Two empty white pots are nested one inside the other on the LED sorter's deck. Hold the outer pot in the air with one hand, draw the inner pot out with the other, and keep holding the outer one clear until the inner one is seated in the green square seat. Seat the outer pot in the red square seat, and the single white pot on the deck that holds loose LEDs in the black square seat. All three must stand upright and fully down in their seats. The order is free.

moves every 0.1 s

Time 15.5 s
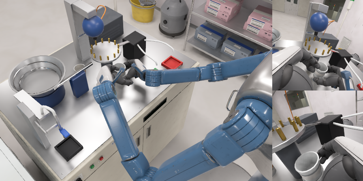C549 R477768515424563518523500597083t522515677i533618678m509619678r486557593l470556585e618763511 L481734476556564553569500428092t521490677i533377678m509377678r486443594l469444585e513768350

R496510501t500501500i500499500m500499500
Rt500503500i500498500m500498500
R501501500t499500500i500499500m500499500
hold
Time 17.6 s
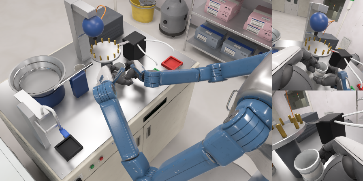C549 R476768515424563518523500597062t521525676i533609678m509606677r486558582l469559574e618763510 L481734476556564553569500428092t521490677i533377678m509377678r486443594l469444585e513768349

R505475497500499501500t502512499m500496500r499502498l500501498e496491507 L506496499
R509474494501497500500 L507496499
R516482489500493500500 L508496499
R522491483500489500500r500502499 L509495498
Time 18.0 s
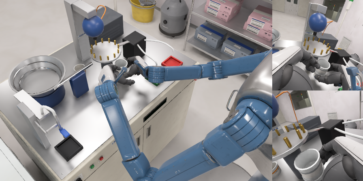C549 R480760512423563513516500599062t521524676i533609678m509606678r485560580l469559573e619761513 L483732475556564553569500428092t521490677i533377678m509377678r486443594l469444585e514768349

R525496479500484500500e530507518 L509494498500501501500e500501503
R526494477500481501500e533503523 L510494498e500501504
R526494477499480500500e534500524 L510494498
R524494476499479500500e533498523 L510494498
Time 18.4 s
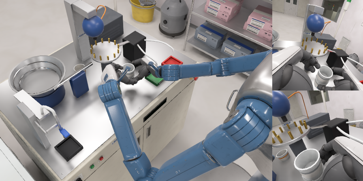C549 R490758501423563493491500600062t521524677i533609678m509606678r486561580l469559572e632763522 L487730475555565553569501427092t521490677i533377678m509377678r486443594l469444585e514768349

R523492476499479500500e532495523 L508495498
R523492477499479500500e531493524 L507496498
R522491478499479501500e529490523 L507496499
R520492480499481501500e526489522 L506496499
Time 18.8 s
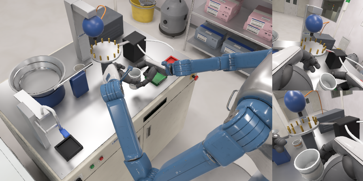C549 R498756491427563474466500594062t521524677i533609678m509606678r486561580l469559572e645761531 L489729474555564553569501427092t521490677i533377678m509377678r486443594l469444585e514769349

R516493484500485500500 L505496499
R512495488500489500500 L504497499
R507497493499493500500
L502499500
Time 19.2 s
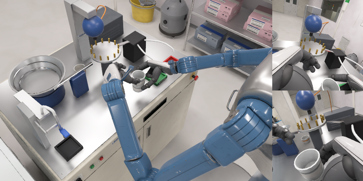C549 R503754485432563462451500587062t521524677i533609678m509606678r486561580l469559572e650758536 L490728474555564553569500427092t521490677i533377678m509377678r486443594l469444585e514768349

hold
hold
L508506505
L514514510
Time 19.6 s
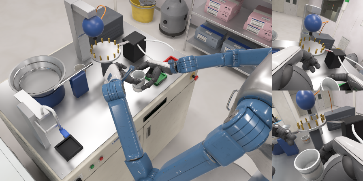C549 R503754485432563462451500587062t521524677i533609678m509606678r486561580l469559572e651757536 L491730475556564552568500427092t521490677i533377678m509377678r486443594l469444585e515769349

L518520515
L518520516500499500500t500498500i500502500m500502500
L517517514t500495500i500505500m500505500
L514513511i500505500
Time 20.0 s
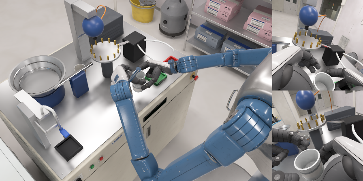C549 R503754486432563462451500587062t521524677i533609678m509606678r486561580l469559572e651757536 L498739481556564553569500428085t522487677i533380678m509381678r486443594l469444585e521774350

L511509508500500500500t500496500i500502500m500501500
L509507507t500499500i500501500m500501500
L506504504t500498500i500502500m500502500
Lt499500500i500501500m500501500
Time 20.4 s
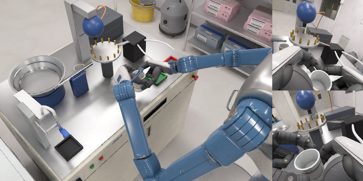C549 R503754486432563462451500587062t521524677i533609678m509606678r486561580l469559572e651757536 L501742484556564553569500427080t522484677i533383678m509383678r486443594l469444585e523775351

hold
Lt500498500i500502500m500502500
Lt500495500i500505500m500505500
Lt500492500i500508500m500509500
Lt500490500i500510500m500510500
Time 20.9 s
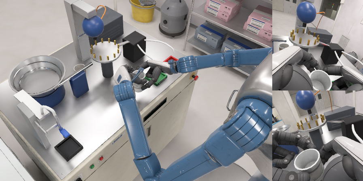C549 R503754486432563462451500587062t521524677i533609678m509606678r486561580l469559572e651757536 L501742483556564553569500427067t521478677i533389678m509390678r486443594l469444585e523775351

Lt500495500i500505500m500505500
Li501500500m500501500r500500499l501500499
Lt500492499i500501500m500502499r500500496l501500496
Lt501489498i500504499m500504498
Lm500505498r500500496l501499496
